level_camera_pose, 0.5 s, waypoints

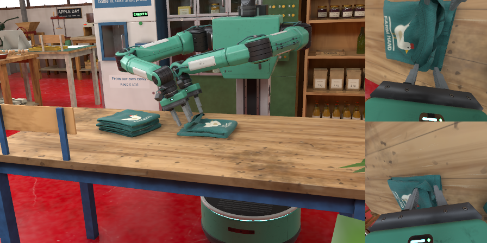R -16 473 1585, 38 92 -10, -87 39 30, 40. L 36 473 1724, 30 93 -21, -88 36 31, 40. Base. Camera 532, -1 29 96, 100 5 0
R496618646538592490413539530040 L509618681530593479412536531040 B500500500

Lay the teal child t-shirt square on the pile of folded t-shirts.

R485612650513599498406513532040 L498612685506599487406511533040
